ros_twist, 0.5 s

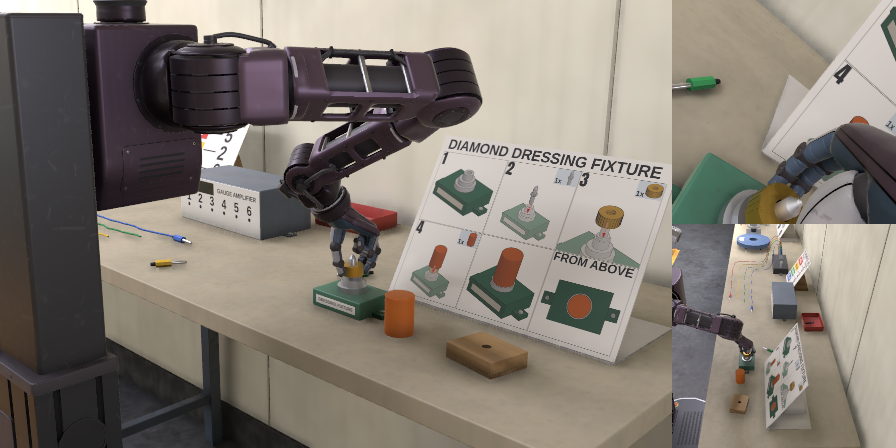R 415 -67 919, -1 1 -100, 98 -19 -1, 28, tips 12 19 104, 20 60 106, 5 60 105, -8 34 48, -18 34 43. Base. Camera -503 -943 1322, 69 68 -25, 71 -71 0

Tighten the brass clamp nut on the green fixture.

twist: {linear: {x: 0.001, y: -0.006, z: 0.000}, angular: {x: -0.01, y: -0.01, z: -2.16}}
gripper: {position: 0.013}
thumb: {thumb_x: 0.000, thumb_y: 0.000, thumb_z: 0.000}
index: {index_x: 0.000, index_y: 0.000, index_z: 0.000}
middle: {middle_x: 0.000, middle_y: 0.000, middle_z: 0.000}
ring: {ring_x: 0.000, ring_y: 0.000, ring_z: 0.000}
little: {little_x: -0.001, little_y: 0.002, little_z: 0.000}
cmd_vel: {linear: {x: 0.000, y: 0.000}, angular: {z: 0.000}}
